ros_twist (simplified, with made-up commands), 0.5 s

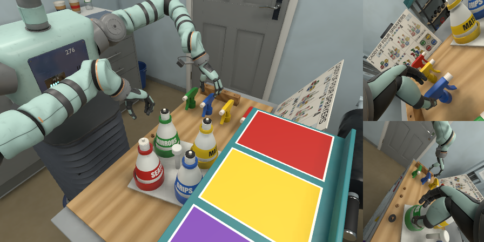R 364 62 166, 0 -1 -100, 35 94 0, 31, tips 13 18 105, 20 61 105, 5 61 105. L 454 360 121, 0 0 -100, -100 0 0, 45, tips 12 -11 105, 20 -68 106, 6 -68 105. Base. Camera 792 -306 607, -44 61 -66, 82 57 -2

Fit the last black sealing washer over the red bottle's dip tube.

right_twist: {linear: {x: -0.023, y: 0.005, z: -0.193}, angular: {x: 0.00, y: 0.00, z: 0.00}}
right_gripper: {position: 0.031}
right_thumb: {thumb_x: 0.000, thumb_y: 0.000, thumb_z: 0.000}
right_index: {index_x: 0.000, index_y: 0.000, index_z: 0.000}
right_middle: {middle_x: 0.000, middle_y: 0.000, middle_z: 0.000}
left_twist: {linear: {x: 0.000, y: 0.000, z: 0.000}, angular: {x: 0.00, y: 0.00, z: 0.00}}
left_gripper: {position: 0.044}
left_thumb: {thumb_x: 0.000, thumb_y: 0.000, thumb_z: 0.000}
left_index: {index_x: 0.000, index_y: 0.000, index_z: 0.000}
left_middle: {middle_x: 0.000, middle_y: 0.000, middle_z: 0.000}
cmd_vel: {linear: {x: 0.000, y: 0.000}, angular: {z: 0.000}}
